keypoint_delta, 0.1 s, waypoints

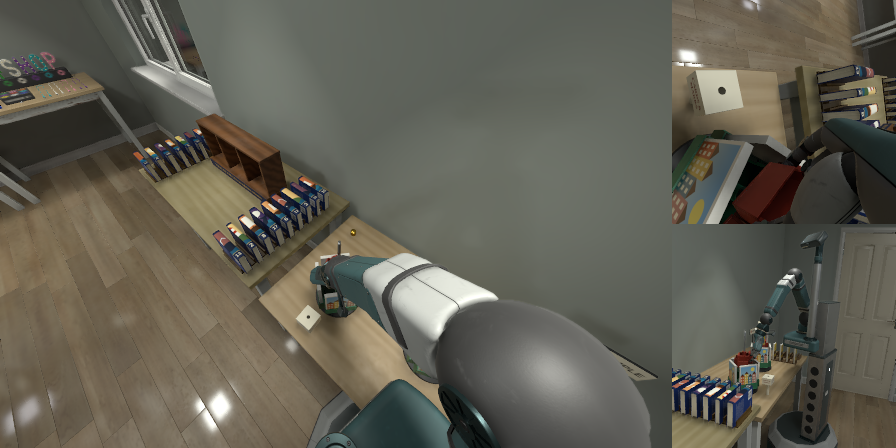R -8 659 316, 41 86 31, -90 31 31, 38, tips 16 10 124, 15 82 125, 6 44 63. Base. Head 55 50. Camera 873, 0 77 64, 100 0 0

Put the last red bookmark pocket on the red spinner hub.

R500509501486505505514496496t499513499i501486498m500500500 B500500500 E499500
